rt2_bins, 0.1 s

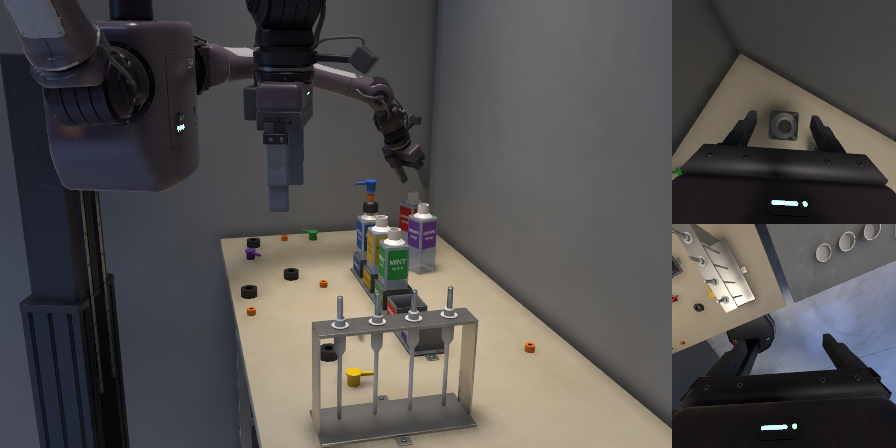R 375 -399 450, 0 0 -100, 0 -100 0, 110. L 566 667 209, 36 34 -87, 68 -73 0, 77. Base. Camera 489 -1134 634, -7 95 -29, 100 8 1

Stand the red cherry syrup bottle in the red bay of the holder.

0 128 128 128 128 128 128 0 128 127 127 128 128 128 76 128 128 128
